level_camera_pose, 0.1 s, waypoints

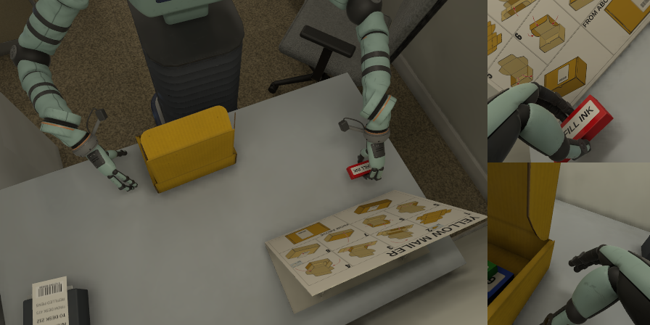R -257 895 336, 46 87 17, 36 0 -93, 81, tips 13 -11 103, 18 89 104, 4 90 105. L 397 900 354, 1 100 0, -34 1 94, 32, tips 13 -15 104, 18 -59 105, 3 -59 105. Base. Camera 1760, 6 93 38, 100 -6 0
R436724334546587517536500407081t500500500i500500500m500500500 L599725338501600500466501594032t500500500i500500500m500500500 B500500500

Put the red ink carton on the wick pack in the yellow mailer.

Rm499500500 L585722350500600499466501594017t500491499i500506499m500503500
